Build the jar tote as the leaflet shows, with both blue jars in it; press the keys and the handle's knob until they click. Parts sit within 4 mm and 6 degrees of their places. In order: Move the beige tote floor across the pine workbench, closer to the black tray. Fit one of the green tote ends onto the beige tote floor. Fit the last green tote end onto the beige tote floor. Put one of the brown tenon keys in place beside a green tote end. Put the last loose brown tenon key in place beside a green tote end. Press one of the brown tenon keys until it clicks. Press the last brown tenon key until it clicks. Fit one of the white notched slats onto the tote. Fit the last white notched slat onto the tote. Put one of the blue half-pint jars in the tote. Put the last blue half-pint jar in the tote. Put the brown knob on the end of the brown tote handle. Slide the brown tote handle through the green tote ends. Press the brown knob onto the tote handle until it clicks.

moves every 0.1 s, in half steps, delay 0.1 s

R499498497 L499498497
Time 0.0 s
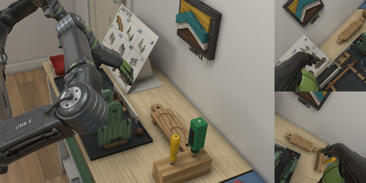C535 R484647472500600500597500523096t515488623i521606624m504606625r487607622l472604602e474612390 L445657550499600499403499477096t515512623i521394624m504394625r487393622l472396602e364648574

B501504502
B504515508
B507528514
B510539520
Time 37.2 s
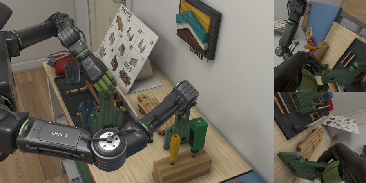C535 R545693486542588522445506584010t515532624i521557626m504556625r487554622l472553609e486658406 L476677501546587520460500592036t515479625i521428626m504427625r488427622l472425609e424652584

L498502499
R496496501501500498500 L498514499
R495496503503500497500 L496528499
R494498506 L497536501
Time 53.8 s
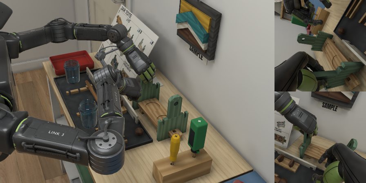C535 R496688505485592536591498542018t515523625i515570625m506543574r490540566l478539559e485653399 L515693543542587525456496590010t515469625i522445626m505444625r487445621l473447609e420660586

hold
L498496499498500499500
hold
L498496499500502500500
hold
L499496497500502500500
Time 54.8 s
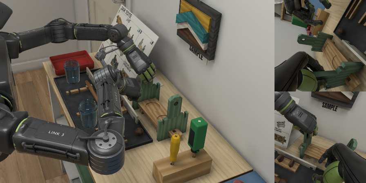C535 R496688505485592536591498542018t515523625i515570625m506543574r490540566l478539559e485653399 L515693543543587523458496591010t515469625i522445626m505444625r487445621l473447609e420660586

hold
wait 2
Lt501488497i499508497m499500500r500501500
L498498499t500499500i500501500m500501500r500501500l500501500
Lt500502500i500498500m500498500r500498500l500498500
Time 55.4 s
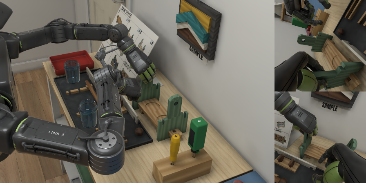C535 R496688505485592536591498542018t515523625i515570625m506543574r490540566l478539559e485653399 L515693543543588523459496591010t516470625i522445626m504444625r487445621l473447609e420660586

Lt500504500i500496500m501495500r500496500l500496500
Lt500508499i500488499m500489500r500492499l500484500
Lt500511499i499485499m500488500r500487500l499485500
Lt499505499m500490500l500489500
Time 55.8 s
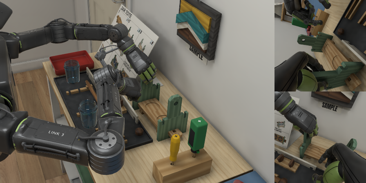C535 R496688505485592536591498542018t515523625i515570625m506543574r490540566l478539559e485653399 L515693543543587523459497591021t516475625i522439626m505438625r487441621l473440610e420660586

Lm500494500r500491501l500492500
Lt500498500r500495500
hold
Lt500499500
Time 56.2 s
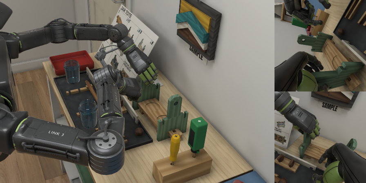C535 R496688505485592536591498542018t515523625i515570625m506543574r490540566l478539559e485653399 L515693543543588523459496591037t515480624i521427625m505428625r487428622l473426610e420660586

hold
hold
R498506514e504496514 L497476497
R496514532500502500500 L497454497
R490524556 L498436499
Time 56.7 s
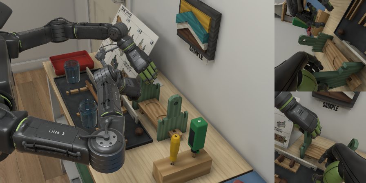C535 R496689507485592536591498542018t515523625i515570625m506543574r490540566l478539559e485653400 L515690543543587523459496591036t515479624i521427625m505428625r487427621l473425609e420660586

R483536570497502501500 L497434501
R478536579500502500500 L492436504494492500500
R477536581 L487442508487484502500e491472510
R480530573501502498500e499514580 L473458518482476503500
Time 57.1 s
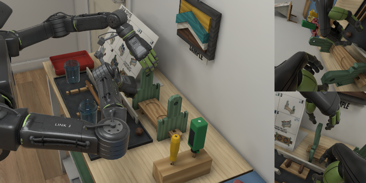C535 R493697522485592536591499541018t515523625i515570625m506543574r490540566l478539559e487656415 L515677544542588522456499590036t515479624i521427625m505428625r487427621l473425609e421654586

R482526559 L461472527480472504500
R489520541501502498500 L453486533477470505500
R493524521 L451498534477470505500
R497524508 L448504536477470505500
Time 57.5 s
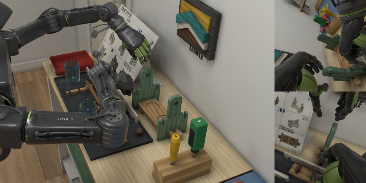C535 R490703534486592536592498540018t515523625i515570625m506543574r490540566l478539559e486660429 L506673550535592515438511577036t515479624i521427625m505427625r487427621l473425609e413652592

R498524499 L444508536477470505500
R499514497 L440512535477470505500
L436516534477470505500
R499498497 L433520531477470505500
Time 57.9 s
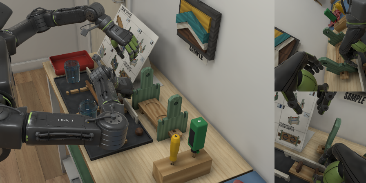C535 R490707535486592536592498540018t515523625i515570625m506543574r490540566l478539559e486663430 L494675558529595507421520559036t515479624i521427625m505427625r487427621l473425609e398654599

L430522527479470506500
L431522524480470504500
L433524518478468503500
L436524515478468503500
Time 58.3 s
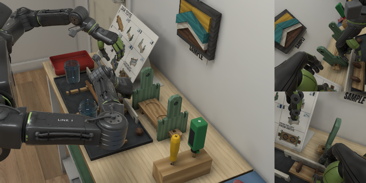C535 R490707535486592536592498540018t515523625i515570625m506543574r490540566l478539559e486663430 L479681564526596497410525535036t515479624i521427625m505427625r487427621l473425609e379655602

L441522512479470506500
L449518513479470506500
L458516511480468504500
L465514511480468504500
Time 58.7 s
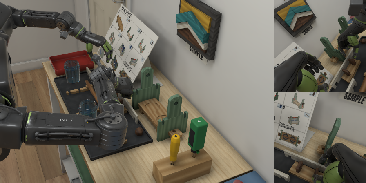C535 R490707535486592536592498540018t515523625i515570625m506543574r490540566l478539559e486663430 L467685567525596488404526509036t515479624i521427625m505427625r487427621l473425609e362653602

L472510510480468504500
L479506508478468503500
L483504507478470503500
L488502504480470504500
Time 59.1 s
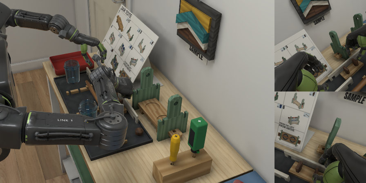C535 R490707535486592536592498540018t515523625i515570625m506543574r490540566l478539559e486663430 L461688569527594479404523481036t515479624i521427625m505427625r487427621l473425609e354651600

L493502502482472503500
L496500501487480502500
L496498499491486503500
hold
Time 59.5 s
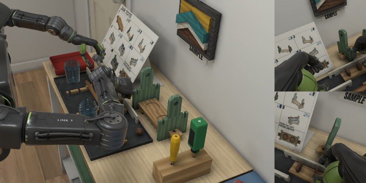C535 R490707535486592536592498540018t515523625i515570625m506543574r490540566l478539559e486663430 L460688570529592473409518462036t515479624i521427625m505427625r487427621l473425609e351650600

L499498497498498499500
L499498497
hold
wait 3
L501498496
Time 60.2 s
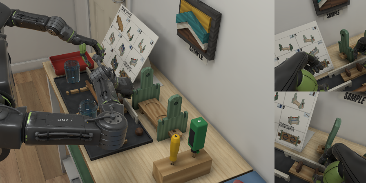C535 R490707535486592536592498540018t515523625i515570625m506543574r490540566l478539559e486663430 L460688570529591472410517460036t515479624i521427625m505427625r487427621l473425609e351650600

hold
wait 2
Lt500501500i500499500m499501500
Lt500508501i499491502m500510494r500505498l500501500
Lt500520502i497479502m501525477r501519487l503515496
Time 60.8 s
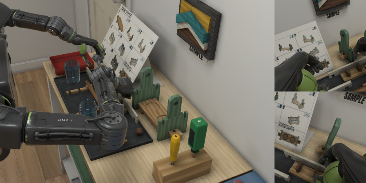C535 R490707535486592536592498540018t515523625i515570625m506543574r490540566l478539559e486663430 L460689570529591472410517460037t515479624i521427625m504428625r487427621l473425609e352650600

Lt500526500i495473499m502525462r502530467l506530481
Lt500524497i495479496m502515461r502525454l505531463
Lm501505477r501510463l501518459
Lm500502492r501501481l501504473
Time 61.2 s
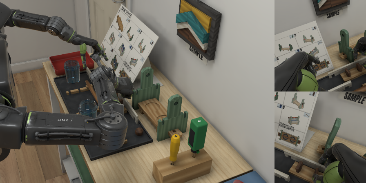C535 R490707535486592536592498540018t515523625i515570625m506543574r490540566l478539559e486663430 L460689570529591472410517460063t515505625i516399625m506456586r489459586l478457588e352650600

Lm500500495l500500489
Lr500500498l501500498
Lr500500498l501500498
Lt500487501i500507500
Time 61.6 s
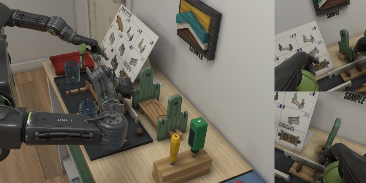C535 R490707535486592536592498540018t515523625i515570625m506543574r490540566l478539559e486663430 L460689570530591472410517460069t515512623i515399625m506457574r490460567l478461561e352650600

R499502497502502494500 Lt500483501i500511500
R497506497503502491500 Lt500486501i500511500
R495508496504502489500 Lt500488500i500511500
R497508497502504486500 Lt500487500i500512500
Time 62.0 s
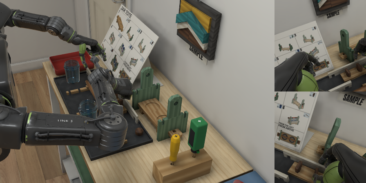C535 R490708535491592537592493539018t515523625i515570625m506543574r490540566l478539559e486664430 L460689570530591472410517460047t515495624i515410625m506457574r490460566l479461560e352650600

R497508497502504486500 Lt500487500i500511500
R497508497502502486500e498502506 Lt500489500i500512500
R497508497502502486500 Lt500491500i500505500
R497508497504502489500 Lt500499500i500506500
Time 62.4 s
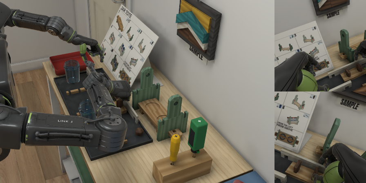C535 R490710534502592539591483537018t515523625i515570625m506543574r490540566l478539559e485666431 L460688570530591472410517460024t515480625i515426626m506457574r490460566l479461560e352650600

R495516496503502491500 Lt500498500
R497522497 Lt500498499i500505499
R499522497 Lt500499500i500502500
R501520498 L499496497t500497499i500504499
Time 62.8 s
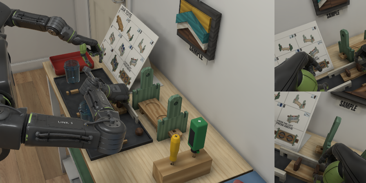C535 R489714534507591541590477536018t515523625i515570625m506543574r490540566l478539559e484669431 L460689570529591472410517460018t515477624i515430625m506457574r490460566l479461560e352649600

Lt500500501i499500500
hold
hold
Li500499500
Rt500507500i500495500 Lt500499499
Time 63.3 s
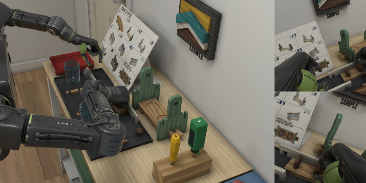C535 R489716534507591541590477536018t515523625i515570625m506543574r490540566l478539559e484671431 L460688570530591472410517460018t515477625i515431625m506457574r490460566l479461560e352649600

R499498497
Rt500506500i500495500
Rt501506498i501494498
Rt501513496i502487496m500500497r500500497l501500498
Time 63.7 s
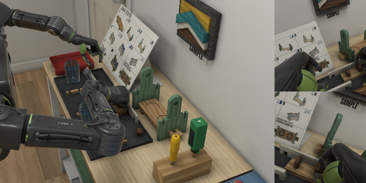C535 R489716534507591541590477536014t515527625i515568626m506543574r490540566l478539559e484671431 L460688570530591472410517460018t515476624i515430625m506457574r490460566l479461560e352649600

Rt502521493i503481493
Rm500500497r500500497l501500497
Rm500500497r500500497
Ri503482495m500500497r500500497l500500498
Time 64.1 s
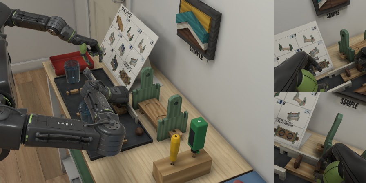C535 R489717534507591541590477536012t515528624i515566625m506544571r490540563l479539557e484671431 L460688570530591472410517460018t515476624i515430625m506457574r490460566l479461560e352649600

Rm500500497r500500497l500500498
Rm500500497r500500497l500500498
R499498497501500498500
Rm500500497r500501498l500501498
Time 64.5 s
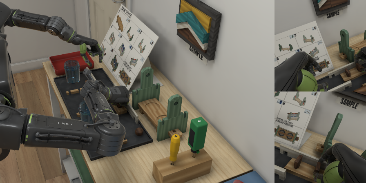C535 R489717534507591541590477536012t515528624i516566625m506544567r491540559l479539554e484671431 L460688570530591472410517460018t515476624i515430625m506457574r490460566l479461560e352649600

hold
R501492498
R500476500m500501498r499501499l500501499 L499498496
R501462498
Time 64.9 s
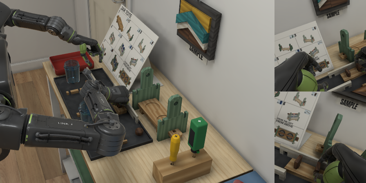C535 R489716534507591541590477536012t515528624i516566625m506544564r491541558l479540552e484671431 L460688570530591472410517460018t515476624i515430625m506457574r490460566l479461560e352649600

R500458494500500500500e508472496
R502460482497500501500r500501499l500501499e509470486 L503500492
R507460458494498498500e511466468 L516504476501502498500
R517462436491496497500e512462445 L533512458501504496500
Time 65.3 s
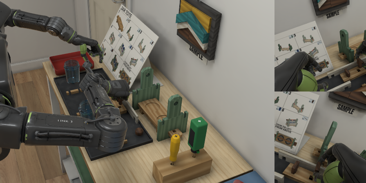C535 R490707532507592539590477536012t515528624i516566625m506545563r490542556l478542551e485666430 L461689569530591472410517460018t515476624i515430625m506457574r490460566l479461560e352650600

R525462418491494497500e509458429 L554526444501504496500
R530462411491494497500 L568536436499502496500e594546508
R533468408491496497500 L571542437501500498500e603544500
R536472409492498497500 L562542447501498503500
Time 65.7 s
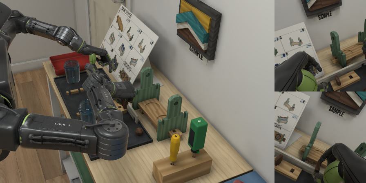C535 R496700514508594533589478541012t515528624i516566625m506545563r490542556l478542551e487657415 L474695557531590471409519462018t515476624i515430625m506457574r490460566l479461560e368657602

R543480409494498498500 L540538461501496504500
R548484411496498499500 L521532475501496503500
R555490415 L508530488
R564492420e470486425 L501528496500498500500
